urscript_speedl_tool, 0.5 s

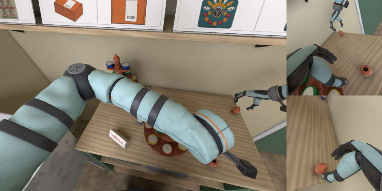R 496 453 342, 0 100 0, -60 0 80, 45, tips 12 10 105, 18 68 106, 3 68 105. L 204 364 131, 21 97 -14, -56 0 -83, 50, tips 13 -8 105, 17 -70 106, 3 -70 105. Base. Camera 1289, -1 74 67, 100 1 0

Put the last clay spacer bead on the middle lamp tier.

speedl(in_tool([0.000, 0.000, 0.000, 0.00, 0.00, 0.00]), a=5) # right
rq_move(111) # right
set_thumb([0.000, 0.000, 0.000]) # right
set_index([0.000, 0.000, 0.000]) # right
set_middle([0.000, 0.000, 0.000]) # right
speedl(in_tool([0.070, -0.017, 0.180, 0.14, 0.33, -0.41]), a=5) # left
rq_move(97) # left
set_thumb([0.000, 0.000, 0.000]) # left
set_index([0.000, 0.000, 0.000]) # left
set_middle([0.000, 0.000, 0.000]) # left
set_base([0.000, 0.000, 0.000])
